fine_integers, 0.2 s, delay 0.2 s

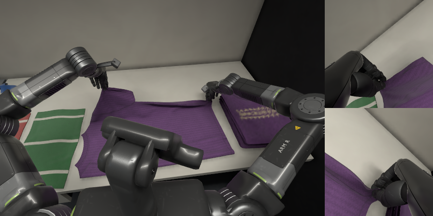R 631 -336 862, 4 0 -100, 99 10 4, 0, tips 15 40 124, 22 51 126, 2 48 125, -12 47 122, -28 49 109. L 590 169 1017, 0 0 -100, -100 -5 0, 0, tips 14 -41 125, 22 -52 126, 3 -51 125, -13 -47 122, -27 -49 109. Base. Camera -10 -38 1525, 66 -5 -75, -8 -100 0
63088,-33645,86241,20818,23108,477,0,1514,3967,12431,2204,5072,12582,212,4750,12524,-1209,4698,12162,-2799,4887,10937,58956,16883,101734,-22729,21649,-20,0,1433,-4132,12471,2176,-5172,12610,279,-5066,12547,-1287,-4707,12180,-2709,-4908,10947,0,0,0

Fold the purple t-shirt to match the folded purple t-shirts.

62350,-33688,86751,20782,23076,540,0,1969,7465,10565,1824,2835,11487,498,3816,12007,-1210,4741,12169,-2789,4884,10937,58110,16788,102245,-22693,21620,-82,0,1931,-7725,10571,1856,-2865,11502,468,-4045,11999,-1287,-4707,12180,-2709,-4908,10947,-5755,-282,0
